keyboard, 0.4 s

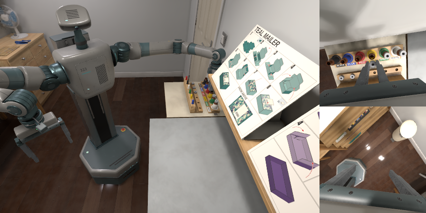R -455 621 429, 0 100 0, -73 0 -68, 128. L 374 745 1049, -1 100 -1, 3 0 -100, 24. Base. Camera 856, 0 66 75, 100 0 0

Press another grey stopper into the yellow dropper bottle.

L> d8 f5 x24
